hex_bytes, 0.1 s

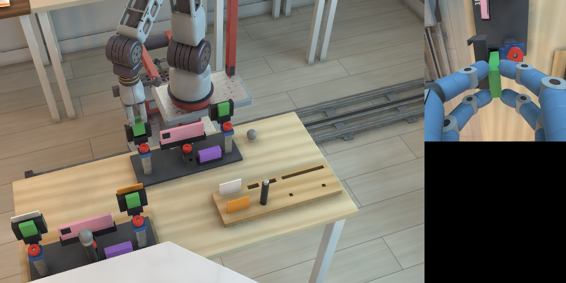R -231 1080 1081, 2 100 0, 30 0 -95, 8, tips 18 -13 146, 18 11 146, -18 13 146, -18 -11 146. Base. Camera 1311, 0 74 67, 100 0 0

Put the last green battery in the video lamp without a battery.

8088028038087EE80EFFF800800800800800800800800800800800800800800800
